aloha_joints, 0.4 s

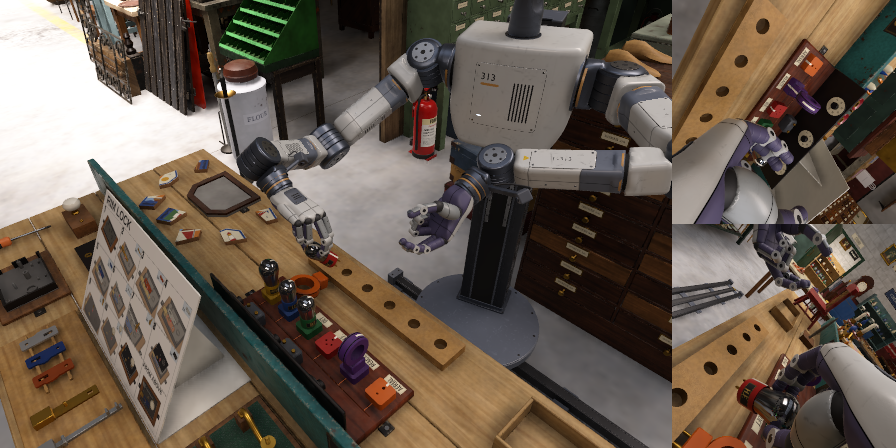R joints 50 33 -19 72 87 -87 -67, 640 -240 141, 20 24 -95, 15 95 27, 32, tips 15 22 124, 24 69 125, 6 68 125, -10 43 56, -22 41 51. L joints 91 29 -101 115 17 -56 -101, 609 -40 240, 80 -55 24, -27 3 96, 45, tips 15 -17 124, 24 -76 125, 7 -77 126, -10 -40 66, -21 -39 59. Torso joints 706. Base. Camera 1260 206 794, -67 -42 -61, -49 87 -6
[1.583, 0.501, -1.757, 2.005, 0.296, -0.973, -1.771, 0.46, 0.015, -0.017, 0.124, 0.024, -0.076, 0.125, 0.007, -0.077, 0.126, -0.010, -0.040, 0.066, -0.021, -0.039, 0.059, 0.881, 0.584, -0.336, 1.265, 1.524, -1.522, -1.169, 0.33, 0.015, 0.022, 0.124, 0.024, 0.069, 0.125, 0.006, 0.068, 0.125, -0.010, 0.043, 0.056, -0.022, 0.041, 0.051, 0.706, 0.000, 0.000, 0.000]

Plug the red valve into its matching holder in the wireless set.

[1.583, 0.502, -1.757, 2.006, 0.296, -0.972, -1.771, 0.47, 0.015, -0.016, 0.124, 0.024, -0.076, 0.125, 0.007, -0.077, 0.126, -0.010, -0.040, 0.066, -0.021, -0.039, 0.059, 1.127, 0.374, -0.478, 0.903, 1.432, -1.516, -1.762, 0.18, 0.016, 0.036, 0.121, 0.023, 0.061, 0.123, 0.006, 0.062, 0.123, -0.010, 0.043, 0.056, -0.021, 0.041, 0.052, 0.706, 0.000, 0.000, 0.000]
